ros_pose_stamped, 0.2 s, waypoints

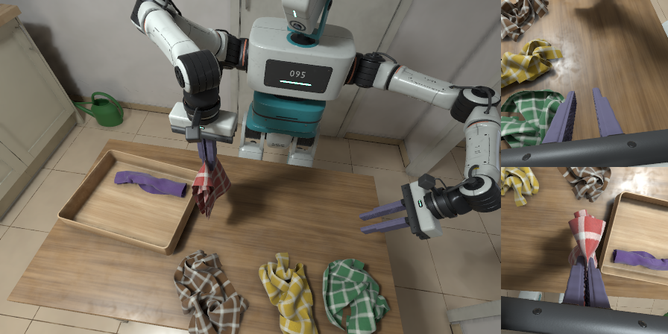R 500 -201 289, -1 0 -100, -7 -100 0, 4. L 531 239 161, -1 -57 -82, -100 3 0, 29. Base. Camera 869 -77 800, -59 -3 -80, -14 99 6
right_pose: {position: {x: 0.5002, y: -0.2012, z: 0.2891}, orientation: {x: 0.999, y: -0.035, z: -0.003, w: 0.001}}
right_gripper: {position: 0.0035}
left_pose: {position: {x: 0.5311, y: 0.2387, z: 0.1609}, orientation: {x: 0.664, y: -0.684, z: 0.210, w: 0.215}}
left_gripper: {position: 0.0290}
base: {forward: 0.0000, left: 0.0000, turn_left: 0.000}

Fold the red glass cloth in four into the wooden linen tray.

right_pose: {position: {x: 0.5074, y: -0.2309, z: 0.2903}, orientation: {x: 0.999, y: -0.041, z: -0.004, w: 0.003}}
right_gripper: {position: 0.0008}
left_pose: {position: {x: 0.5312, y: 0.2386, z: 0.1608}, orientation: {x: 0.664, y: -0.684, z: 0.210, w: 0.215}}
